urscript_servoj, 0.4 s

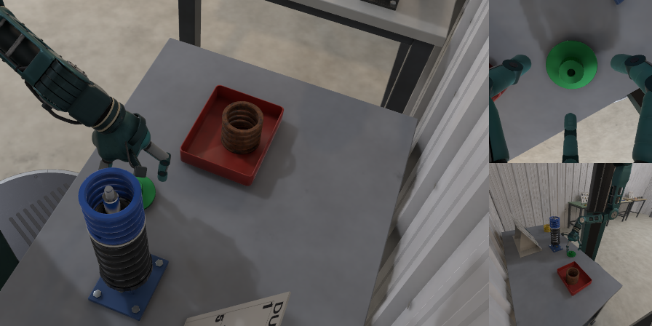R joints 84 -12 97 31 -53 128, 159 -283 78, 2 -6 -100, -71 70 -5, 103, tips 0 -59 152, 52 30 153, -52 30 153. Torso joints 789. Base. Camera -132 -818 986, 43 38 -82, 73 -67 7
servoj([1.4583, -0.2045, 1.6885, 0.5448, -0.9219, 2.2416])
rq_move(77)
set_thumb([0.000, -0.059, 0.152])
set_index([0.052, 0.030, 0.153])
set_middle([-0.052, 0.030, 0.153])
set_torso([0.789])
set_base([0.000, 0.000, 0.0000])

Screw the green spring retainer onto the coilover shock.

servoj([1.4481, -0.1362, 1.4791, 0.5684, -0.8469, 2.1911])
rq_move(132)
set_thumb([0.000, -0.045, 0.152])
set_index([0.036, 0.021, 0.153])
set_middle([-0.036, 0.021, 0.153])
set_base([0.000, 0.000, 0.0005])
